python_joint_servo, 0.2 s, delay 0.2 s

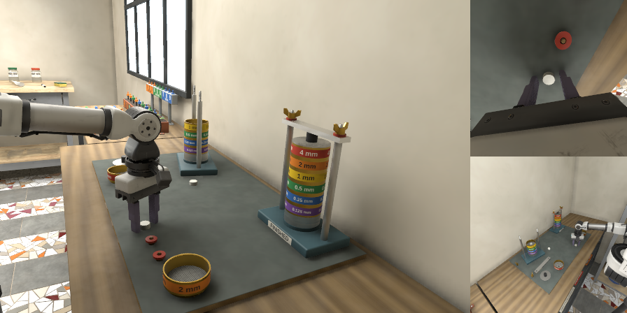R joints 83 93 -99 109 -90 80 -109, 655 -228 887, 0 0 -100, -71 -70 -1, 42. Torso joints 674. Base. Camera 698 -916 1264, 21 93 -30, 98 -20 5
arm.servo_j([1.448, 1.625, -1.725, 1.905, -1.567, 1.402, -1.895])
arm.gripper.move(0.042)
torso.move(0.674)
base.move(0.000, 0.000, 0.000)

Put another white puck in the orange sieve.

arm.gripper.move(0.000)
